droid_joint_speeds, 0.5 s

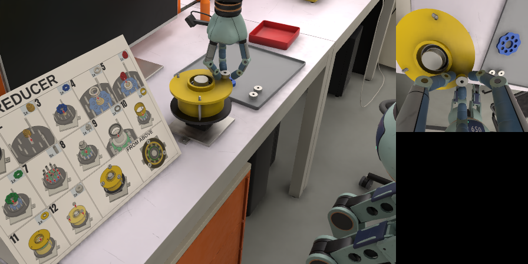R joints -15 23 111 -4 37 129, 423 120 141, 0 0 -100, -35 -94 0, 29, tips 0 -22 146, 19 11 146, -19 12 147. Torso joints 253. Base. Camera -3 918 657, 42 -67 -61, -85 -53 0

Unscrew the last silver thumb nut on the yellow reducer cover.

[0.00, 0.00, 0.00, 0.00, 0.00, -0.09, 0.86, 0.000, 0.008, 0.000, -0.009, -0.004, -0.001, 0.010, -0.007, -0.002, 0.000, 0.000, 0.000, 0.000]
